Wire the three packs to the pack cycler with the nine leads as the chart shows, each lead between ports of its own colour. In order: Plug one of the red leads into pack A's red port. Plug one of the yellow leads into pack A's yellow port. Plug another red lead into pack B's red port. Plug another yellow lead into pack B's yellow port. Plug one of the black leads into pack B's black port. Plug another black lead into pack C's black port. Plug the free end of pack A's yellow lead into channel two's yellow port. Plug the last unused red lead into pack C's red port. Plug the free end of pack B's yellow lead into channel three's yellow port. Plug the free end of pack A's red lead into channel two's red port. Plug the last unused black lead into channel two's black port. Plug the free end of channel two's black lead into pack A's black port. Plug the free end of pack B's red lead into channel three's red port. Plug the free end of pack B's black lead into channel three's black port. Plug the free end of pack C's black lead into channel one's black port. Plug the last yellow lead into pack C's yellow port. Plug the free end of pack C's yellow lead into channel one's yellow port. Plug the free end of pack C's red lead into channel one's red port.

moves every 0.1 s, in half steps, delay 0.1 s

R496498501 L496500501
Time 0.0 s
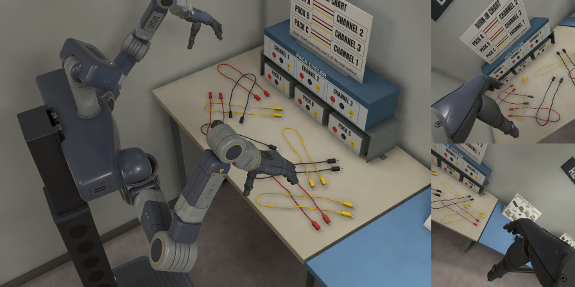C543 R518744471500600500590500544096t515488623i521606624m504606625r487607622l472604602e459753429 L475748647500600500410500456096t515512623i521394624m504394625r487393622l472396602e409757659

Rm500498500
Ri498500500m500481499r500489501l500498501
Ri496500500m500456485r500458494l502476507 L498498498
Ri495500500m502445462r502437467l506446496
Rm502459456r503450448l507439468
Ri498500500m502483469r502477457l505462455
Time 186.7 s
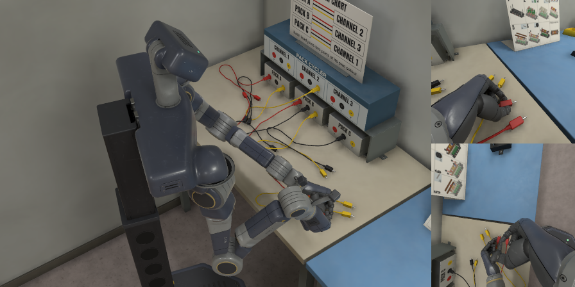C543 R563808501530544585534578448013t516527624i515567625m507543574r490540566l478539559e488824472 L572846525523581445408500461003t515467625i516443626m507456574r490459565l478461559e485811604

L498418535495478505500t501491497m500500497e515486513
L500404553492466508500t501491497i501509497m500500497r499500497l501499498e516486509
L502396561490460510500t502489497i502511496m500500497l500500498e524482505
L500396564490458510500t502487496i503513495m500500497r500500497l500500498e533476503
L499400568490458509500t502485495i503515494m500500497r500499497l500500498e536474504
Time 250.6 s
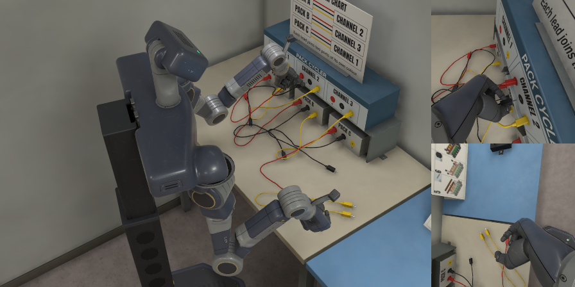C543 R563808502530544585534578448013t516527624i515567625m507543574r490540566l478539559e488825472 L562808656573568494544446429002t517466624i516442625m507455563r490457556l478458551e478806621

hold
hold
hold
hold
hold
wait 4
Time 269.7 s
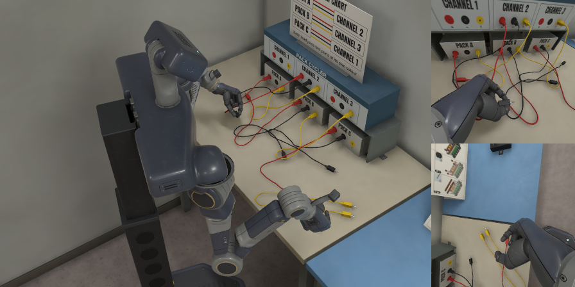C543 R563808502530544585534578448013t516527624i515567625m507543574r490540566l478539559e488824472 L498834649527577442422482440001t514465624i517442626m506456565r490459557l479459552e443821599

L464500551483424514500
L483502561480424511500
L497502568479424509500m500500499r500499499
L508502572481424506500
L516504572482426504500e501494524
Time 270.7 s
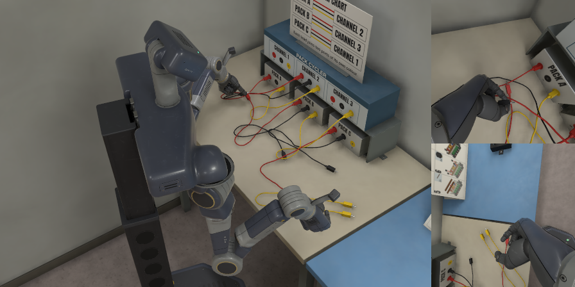C543 R563808502530544585534578448013t516527624i515567625m507543574r490540566l478539559e488824472 L510837686571569486535448422001t514465624i517442626m506455563r490458556l478458551e448819606

L579512548496482499500e534470558
L567510540498492498500e530468553
L557508534e530470542
L547506526
L535506519
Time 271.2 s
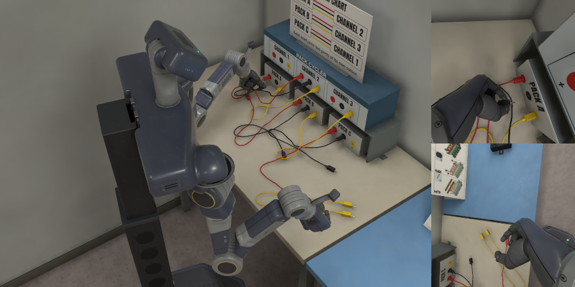C543 R563808502530544585534578448013t516527624i515567625m507543574r490540566l478539559e488824472 L530840699573568493544445429001t514465624i517442626m506455563r490458556l478458551e458811621

L521502512
L512498506
hold
hold
hold
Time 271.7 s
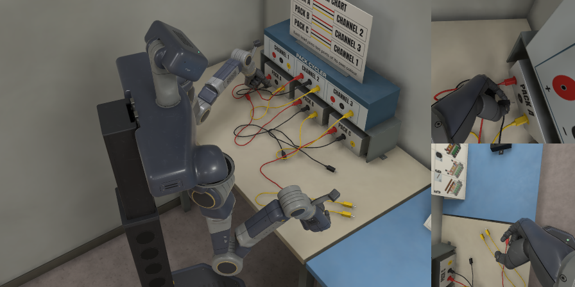C543 R563808502530544585534578448013t516527624i515567625m507543574r490540566l478539559e488824472 L535841702573567493544445429001t514465624i517442626m506455563r490458556l478458551e462808624

hold
hold
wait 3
Lt503480492i502521491
Lt503482494i502519493
Lt503484494i501517493
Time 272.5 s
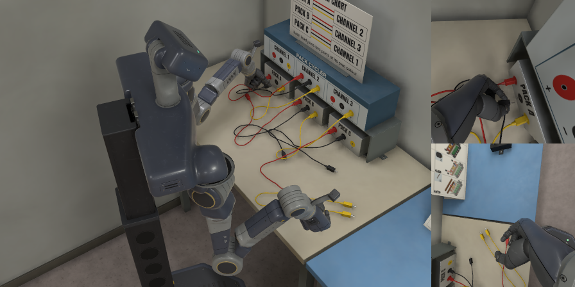C543 R563808502530544585534578448013t516527624i515567625m507543574r490540566l478539559e488824472 L535841702573567493544445429001t514465624i519442626m506455563r490458556l478458551e462808624

Lt503485495i499516493
Lt503486496i500516494
Li501515495
Lt502486496i502514495
hold
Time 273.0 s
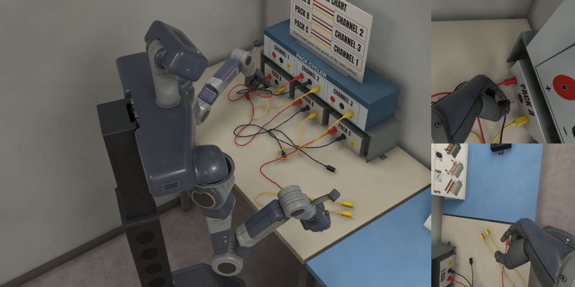C543 R563808502530544585534578448013t516527624i515567625m507543574r490540566l478539559e488824472 L535841702573567493544445429002t515465625i516442626m506455563r490458556l478458551e462808624

Lt501487496
hold
L500498498502498500500
L502498502503492497500
L507498503505486493500t500487496
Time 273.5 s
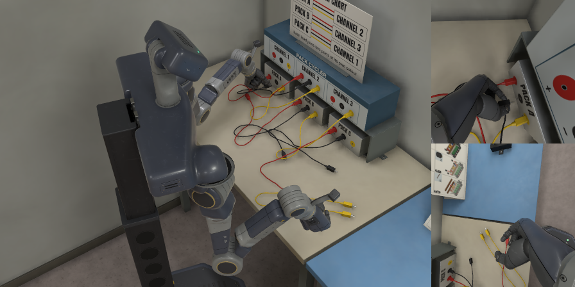C543 R563808502530544585534578448013t516527624i515567625m507543574r490540566l478539559e488824472 L535841702574567495544446429002t515466625i516442626m506455563r490458556l478458551e462808624

L509498502506484490500t501487496
L507498503506484490500
L507498505505490493500
L507498505502496498500
L507498505
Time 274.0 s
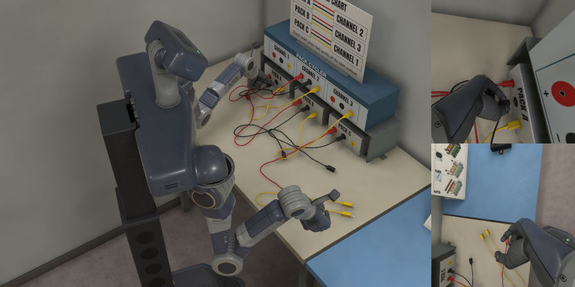C543 R563808502530544585534578448013t516527624i515567625m507543574r490540566l478539559e488824472 L537841704578562506549445432002t514466625i516442626m506455563r490458556l478458551e462810621

L509498504
hold
L504496501
hold
L500496498
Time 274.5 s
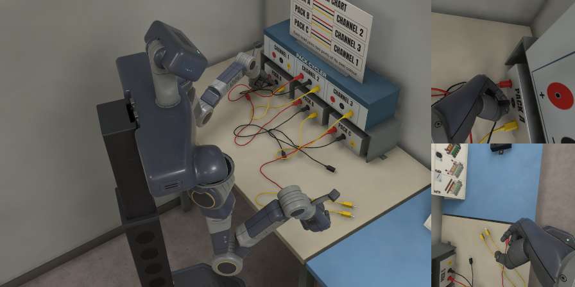C543 R563808502530544585534578448013t516527624i515567625m507543574r490540566l478539559e488824472 L539841705578562506549445432002t513465624i516442626m506455563r490458556l478458551e464809622

hold
hold
hold
hold
L505496497500488502500t503485495i503516494
L509494496498478502500t504477491i505524490m500500501
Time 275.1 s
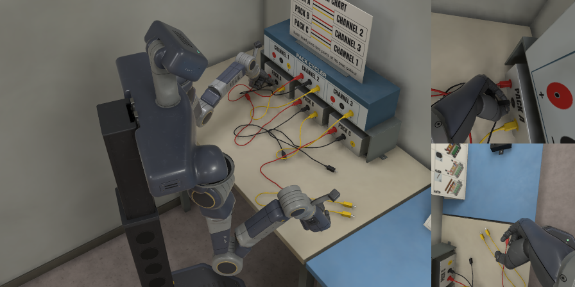C543 R563808502530544585534578448013t516527624i515567625m507543574r490540566l478539559e488824472 L539841705578563507550445433002t514465625i516442626m506455563r490458556l478458551e464809622

L514494497498478502500t504474489i505527488
L515494501501478504500
L515494503501480504500
L513494503500482502500m500500499
L512494506500488502500
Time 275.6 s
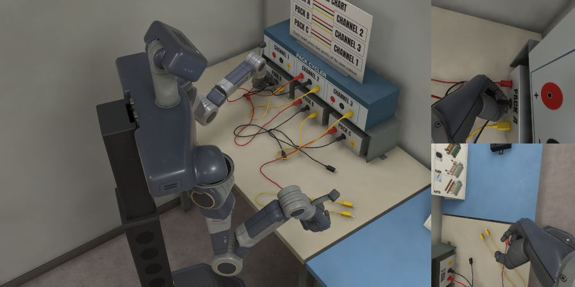C543 R563808502530544585535578448013t516527624i515567625m507543574r490540566l478539559e488824472 L541840705572566523566447447000t510463623i516441626m506455563r490458556l478458551e469807623

L512494508
L513494505
L513496501
L513500503
L513502503
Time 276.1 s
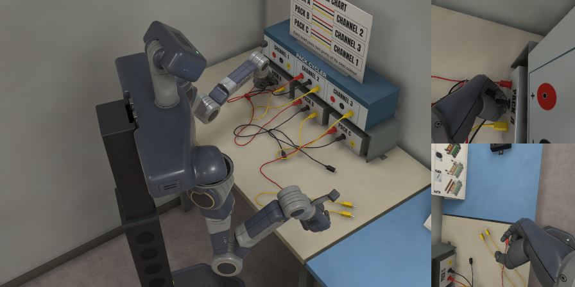C543 R563808502530544585535578448013t516527624i515567625m507543574r490540566l478539559e489824472 L541840706570567525568448448000t508461623i516441626m507455563r490457556l478458551e471806624

L512500506
L512500508
L512496508
L514494507
L515496505
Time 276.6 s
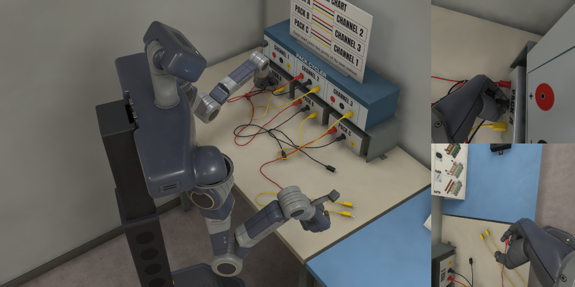C543 R563808501530543585535578448013t516527624i515567625m507543574r490540566l478539559e489824472 L542840706570567524568448448000t506461622i516441626m507455563r490457556l478458551e471806624

L517498502
L517500502
L515502505502502498500
L508502500501510496500e488502503
L497500497503518493500
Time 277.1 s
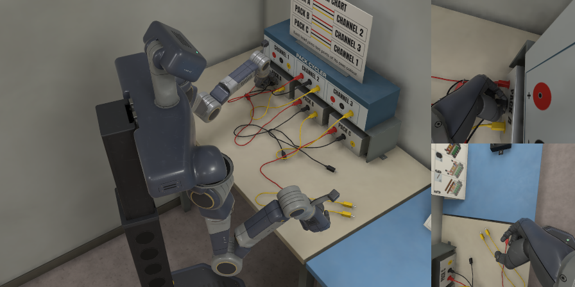C543 R563808502530544585535578448013t516527624i515567625m507543574r490540566l478539559e489825472 L542840706572566523566447446000t507461622i516441626m507455563r490457556l478458551e470806624

L490500494501518496500
L487500489502514498500
L489498488500508498500
hold
hold
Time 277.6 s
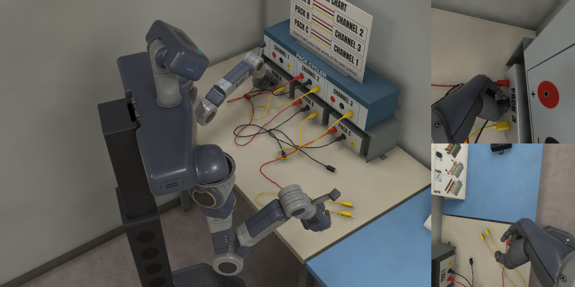C543 R564808502530544585534578448013t516527624i515567625m507543574r490540566l478539559e489825472 L542841706575564516559446440000t511462623i517440626m507455563r490457556l478458551e467808623

hold
L497496497500500500500
hold
hold
L495496495
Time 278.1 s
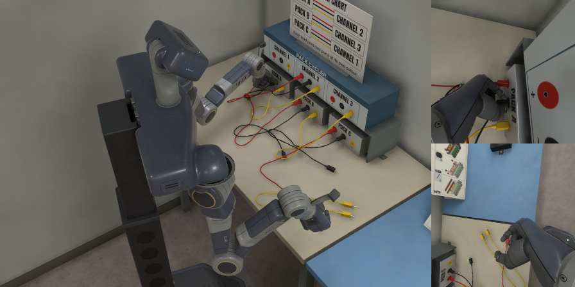C543 R563808502530544585534578448013t516527624i515567625m507543574r490540566l478539559e488825472 L542840706575564516559446440000t511462623i517440626m507455563r490457556l478458551e467808623

L497496497500500500500
hold
L497496497
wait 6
Lt504486496i502517494
L492498492t500499500i500502500
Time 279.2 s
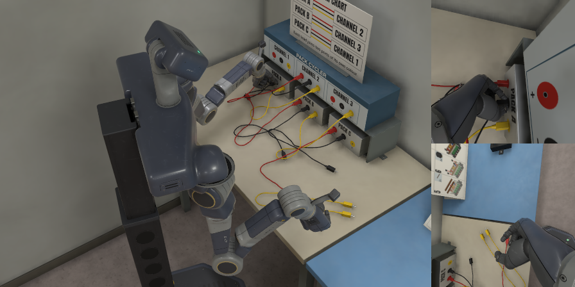C543 R563808502530544585534578448013t516527624i515567625m507543574r490540566l478539559e488825472 L542840706575564516559446440000t511462623i516440626m507455563r490457556l478458551e467807623

L490498490t500501500i500499500
Lt500502499i500498499
Lt500503499i500497499
Lt500507500i499494499m500500502r500501502l500501501
Lt502507501i499494499m500501505r500501504
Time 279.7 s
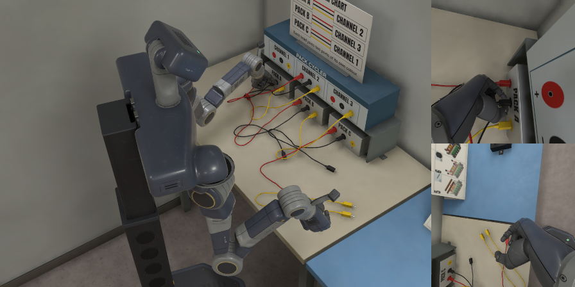C543 R563808502530544585534578448013t516527624i515567625m507543574r490540566l478539559e488825472 L541840705575564516559446440007t511467623i516436626m507455563r490458556l478459551e466808622

Lt503506501i499497499m500500507l500502505
Lt503503501m500500506r500501506l500501504
Lm500500502
Li500501500m500500502r500501505l501500502
L497496497t501500500m500500502r500500502
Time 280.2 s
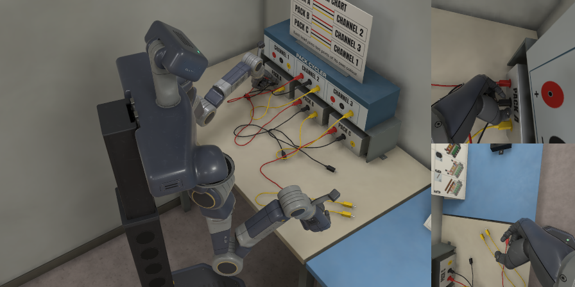C543 R563808502530544585534578448013t516527624i515567625m507543574r490540566l478539559e488825472 L541841705575564516559446440014t514473624i515432625m507456570r490460564l478460556e466808622

L493494497r500500502l500500502
L489490496m500500502l500500502
L480484494500502500500m500500502
L469474491500502502500
L459468481505508505500m500500502l501500501
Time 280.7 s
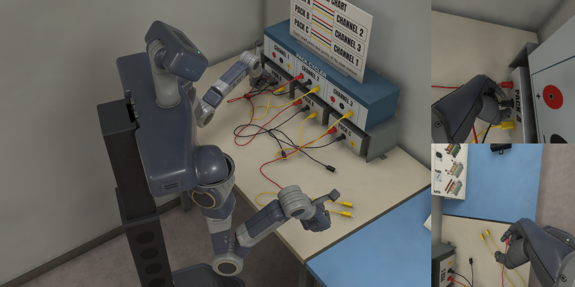C543 R563808502530544585534578448013t516527624i515567625m507543574r490540566l478539559e489825472 L538838704575564516558446439014t515473624i515433625m507456573r490460566l478461559e465809622

L452468468515520511500
L442468454524532517500
L433466439531542520500
L427464431534546521500
L423464425534548523500e452534417
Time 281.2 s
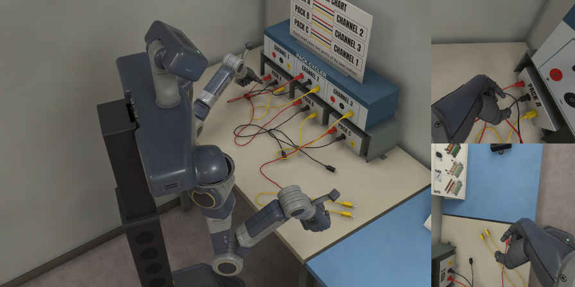C543 R563808502530544585534578448013t516527624i515567625m507543574r490540566l478539559e489825472 L521829693569571510545468416013t515473624i515433625m507456574r490460566l479461560e454817611

L426466427534546523500
L431470432531542520500
L445480447524534515500
L464492467512518509500
L480500484505506503500
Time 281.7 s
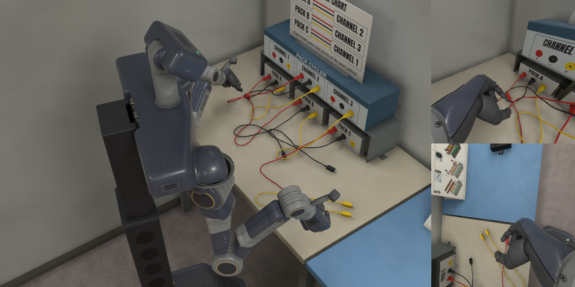C543 R563808502530544585534578448013t516527624i515567625m507543574r490540566l478539559e489825472 L503822675559581508514500401013t515473624i515433625m507456574r490460566l479461560e447824588

hold
hold
L498500500
hold
hold
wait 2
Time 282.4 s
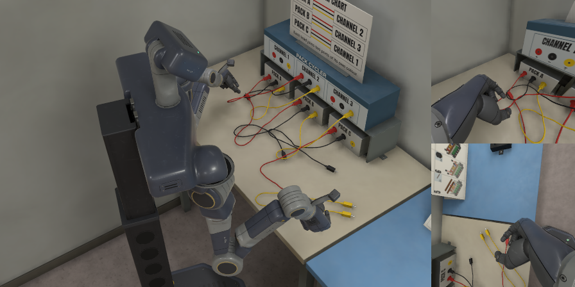C543 R563808502530544585534578448013t516527624i515567625m507543574r490540566l478539559e489825472 L502823674558581508512500401013t515473624i515433625m507456574r490460566l479461560e448825584

hold
L498500500
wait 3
R502496516497492495500 L503496485495502497500
R505494538491484488500 L510494471490502492500
R508492562485476479500 L516492455484504485500
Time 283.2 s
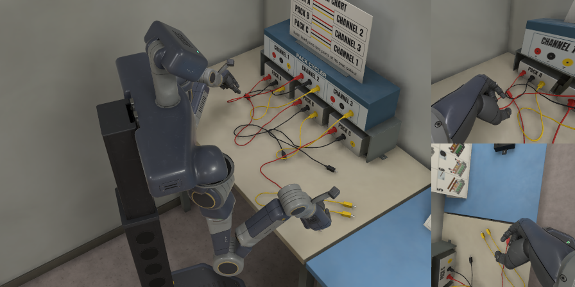C543 R564808504527545585539576448013t516527624i515567625m507543574r490540566l478539559e489825472 L502822673560580505512498401013t515473624i515433625m507456574r490460566l479461560e448825584

R511488584479470472500 L523488439480504482500
R512486598477466470500 L528486432473504481500
R511484602477466470500 L529486430472504484500
R512484606479468472500 L532486423472506486500
R513484610480468474500 L534484414470506486500
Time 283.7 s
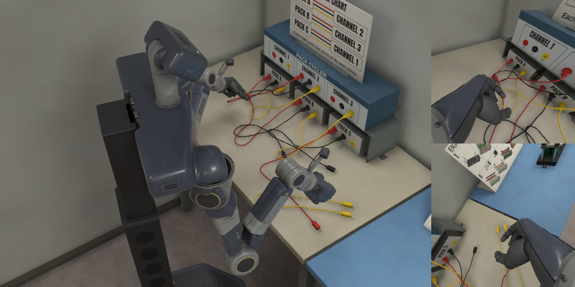C543 R567805530515557581571551451013t516527624i515567625m507543574r490540566l478539559e497823472 L510819655571569487507474404013t515473624i515433625m507456574r490460566l479461560e449825580

R511484610480468474500e580472517 L535482412469504489500
R511484610479468472500e581466523 L539482409470506493500
R513484610477468472500 L539482409468506495500
R511484612478468474500 L537482411467506497500
R511482612478466474500 L538482413469506499500
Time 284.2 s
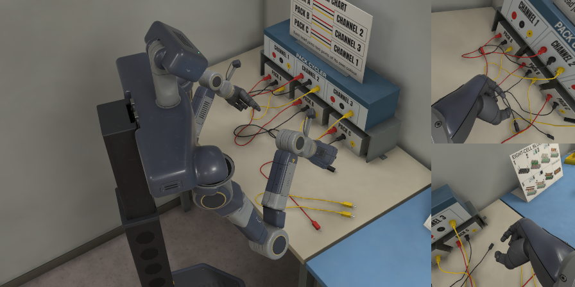C543 R571801560507571570593521469013t516527624i515567625m507543574r490540566l478539559e519815478 L521814629575556465500447415013t515473624i515433625m507456574r490460566l479461560e449825577

R509484605478468474500 L536484416469506501500
R508488580483474479500e544454541 L535484418468504503500
R504490554489482486500 L534484423470504505500e504494554
R503494524494492493500 L527486437477504505500e505494550
L515492458484504504500
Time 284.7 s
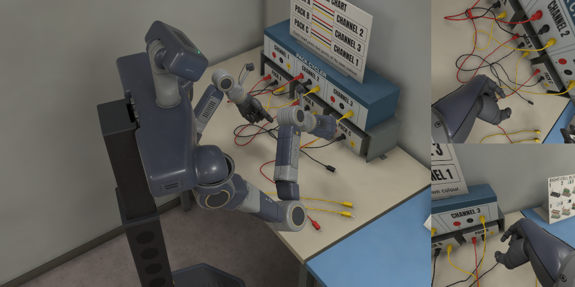C543 R573799583506581558600500491013t516527624i515567625m507543574r490540566l478539559e533803490 L531809606572545448499425434013t515473624i515433625m507456574r490460566l479461560e449825586

L507494478492502502500
hold
hold
L498500498
hold
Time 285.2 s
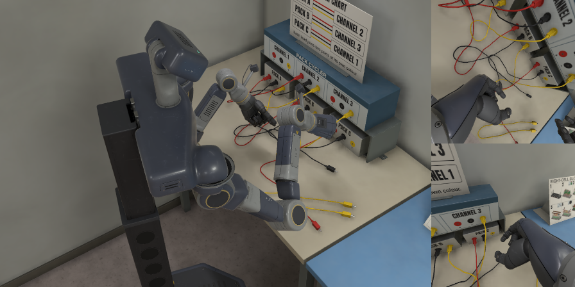C543 R573799583506581558600500491013t516527624i515567625m507543574r490540566l478539559e534802491 L532808602571544445499422438013t515473624i515433625m507456574r490460566l479461560e450824591

R498498498
hold
B500502501
B499510505
B497521511
B495532517
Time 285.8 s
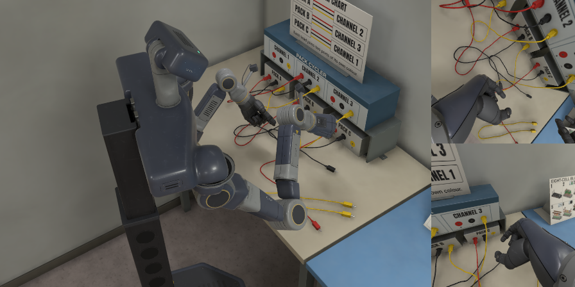C543 R573799584505581559600500491013t516527624i515567625m507543574r490540566l478539559e533802493 L532808603571544445500422437013t515473624i515433625m507456574r490460566l479461560e449824592

B493541522
B492548526
B492553529
B491557531
B490559532
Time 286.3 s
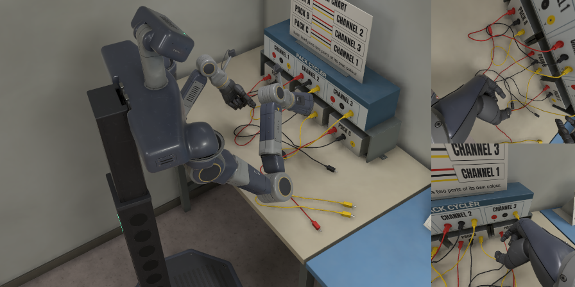C543 R555799617500581559600500500013t516527624i515567625m507543574r490540566l478539559e525802522 L513808633576543452505422438013t515473624i515433625m507456574r490460566l479461560e432824613

B490559532
B491556530
B492551528
B493545525
B495537520
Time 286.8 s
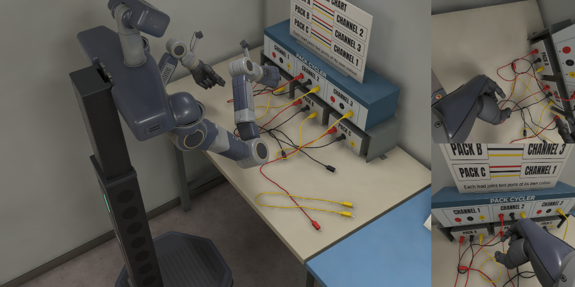C543 R528799658493581558599500512013t516527624i515567625m507543574r490540566l478539559e509802559 L484808668581543461512422439013t515473624i515433625m507456574r490460566l479461560e407824639

B496528515
B497517509
B499507504
hold
hold
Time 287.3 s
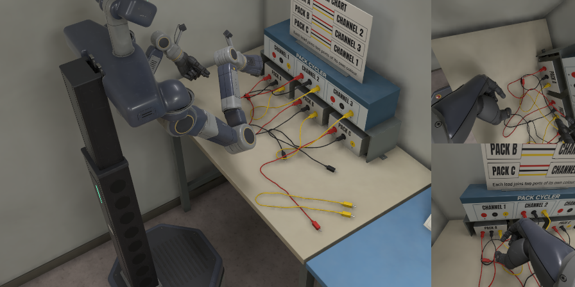C543 R516799674490581558599500517013t516527624i515567625m507543574r490540566l478539559e502802574 L471808682583543465515422440013t515473624i515433625m507456574r490460566l479461560e395824649

hold
hold
hold
hold
hold
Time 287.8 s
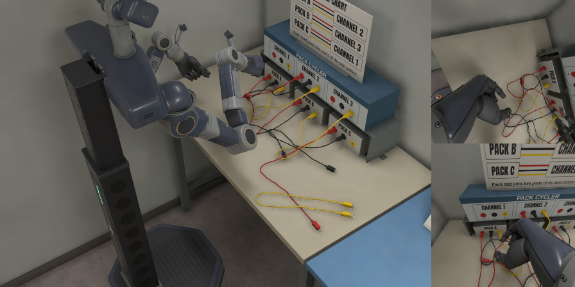C543 R516799674490581558599500517013t516527624i515567625m507543574r490540566l478539559e502802574 L471808682583543465516422440013t515473624i515433625m507456574r490460566l479461560e395824649

hold
R501522496
R502550498
R502582498
R500604498
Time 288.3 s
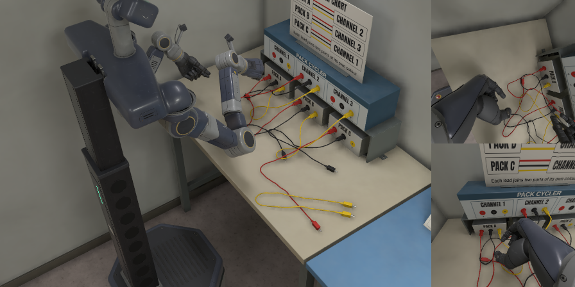C543 R517804673490581558599500517013t516527624i515567625m507543574r490540566l478539559e500805572 L472808682583543465516422440013t515473624i515433625m507456574r490460566l479461560e395824649

R500612498e466538460
R497606497e470530466
R497586497e474522475
R500564498e482514484
R500540498
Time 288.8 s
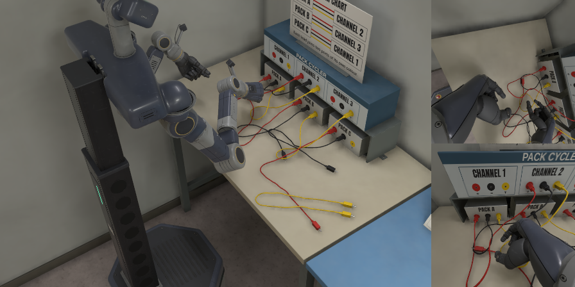C543 R517832673490581558599500517013t516527624i515567625m507543574r490540566l478539559e491814563 L472808682583543465516422440013t515473624i515433625m507456574r490460566l479461560e395824649

R500518498
hold
hold
hold
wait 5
R499498496
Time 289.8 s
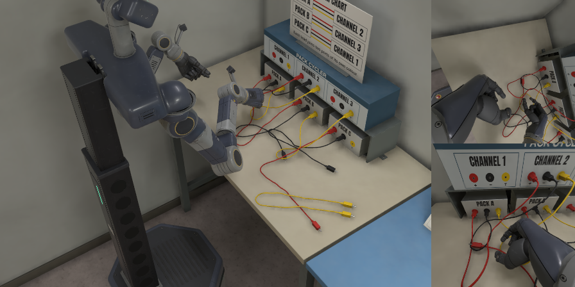C543 R517838674490581558599500517013t516527624i515567625m507543574r490540566l478539559e489815562 L472808682583543465516422440013t515473624i515433625m507456574r490460566l479461560e395824649

hold
hold
hold
R501510506500498500500
R503522514500494500500
R503530520502492500500
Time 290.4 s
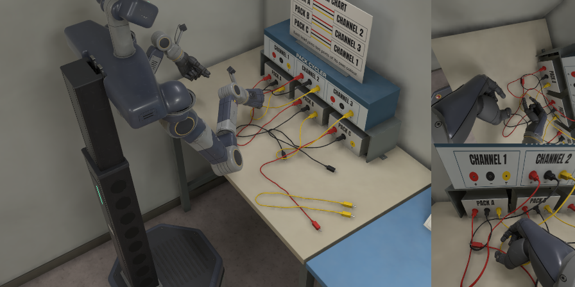C543 R517840674489581558598500518013t516527624i515567625m507543574r490540566l478539559e489815562 L472808682583543465516422440013t515473624i515433625m507456574r490460566l479461560e395824649

R503534522502494500500
R502534518500496500500
R499528513
R497520507
R497516505
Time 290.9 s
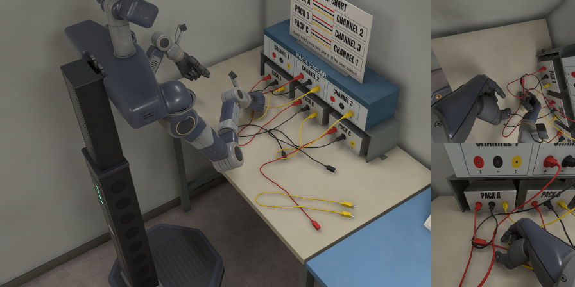C543 R517849680487581557597500522013t516527624i515567625m507543574r490540566l478539559e490814565 L472808682583543465516422440013t515473624i515433625m507456574r490460566l479461560e395824649

hold
hold
R497504497t500504500i501495499m500500499r500500499l501500499
Rt500506499i501493498m500500497r500500497l501500497
Rt500507498i501492498
Rt500512497i501489497m500500497r500500497l501500497
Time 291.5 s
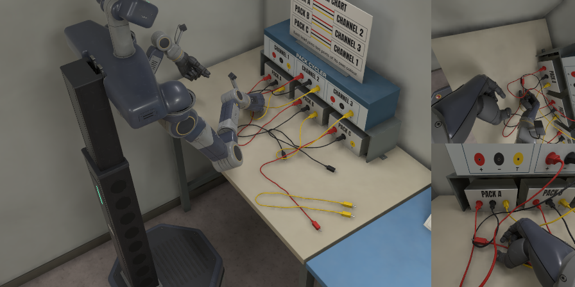C543 R517850680487581558598500522008t517529624i516563624m507543573r490540565l479539558e490814566 L472808682583543465516422440013t515473624i515433625m507456574r490460566l479461560e395824649

Rt499512497i501490497m500500497r500500497l501501498
R500500498t500510497i501491497m500500497r500500497l501501498
Rt500507498i501493498m500500497r500500497l500500498
Rt499507498m500500497r500500497l500500498
R500498498t499508498i501493498m500500497l500500498
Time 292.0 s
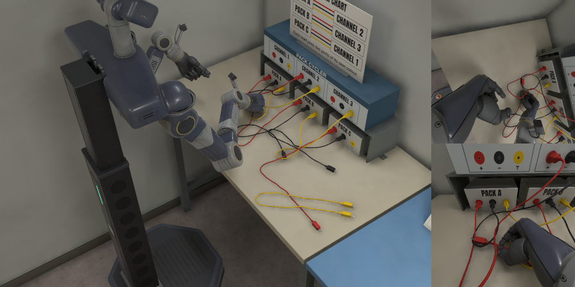C543 R517850680487581557598500522000t517539621i517554622m507543568r490540560l479540554e490814566 L472808682583543465516422440013t515473624i515433625m507456574r490460566l479461560e395824649

R499494494t499509497i501492497m500500497r500501498l500501498
R498490492i502491497m500500497r500501498
R500490490t499505499i501495499m500501498l500501499
R500490490t499501500i500499500m500501498r499501499l500501499
R500490490
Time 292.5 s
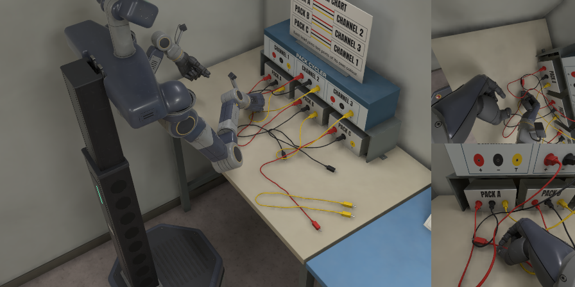C543 R517849679487581557598500522000t517539622i517553623m507544564r490541557l479541551e489814565 L472808682583543465516422440013t515473624i515433625m507456574r490460566l479461560e395824649

R500490490t499502500i500498500r500502499
R500492490m500500501
R499496488r500501500l500500501
R499498486t499504499i500497499
R499498486
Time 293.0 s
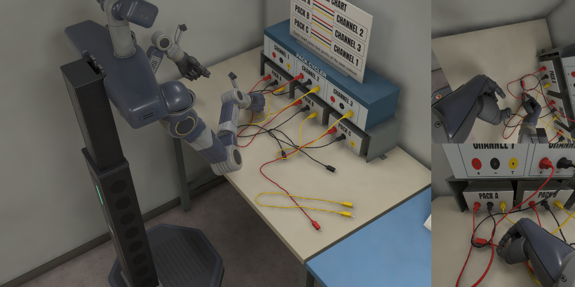C543 R517847677487581557598500522000t517539623i517554624m507545563r490543556l478542551e489815563 L472808682583543465516422440013t515473624i515433625m507456574r490460566l479461560e395824649

R501498487
R501498487
R499498488
R499498488i500496499
R499498488
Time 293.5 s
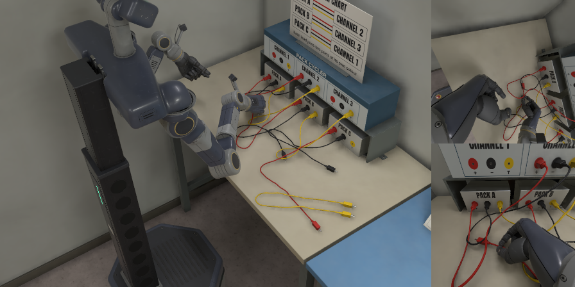C543 R517847673487581557598500522000t517539623i517554624m507545564r490543557l478542552e487817560 L472808682583543465516422440013t515473624i515433625m507456574r490460566l479461560e395824649

R499498486
R501498485t499504499
R501498487t499505499
R499498488
R499498488i501496499
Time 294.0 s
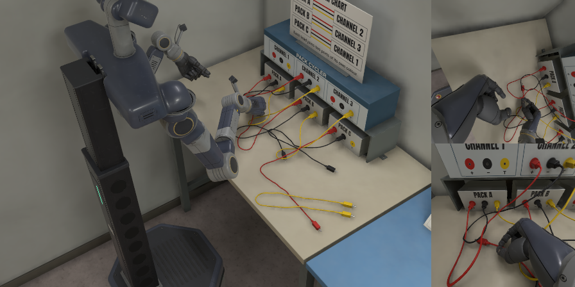C543 R518847670487581557598500522000t517539624i517553624m507545564r490543557l478542552e485818558 L472808682583543465516422440013t515473624i515433625m507456574r490460566l479461560e395824649

R501498485
R499498486t499505498i501495498
R499498488
R501498487
R499498488
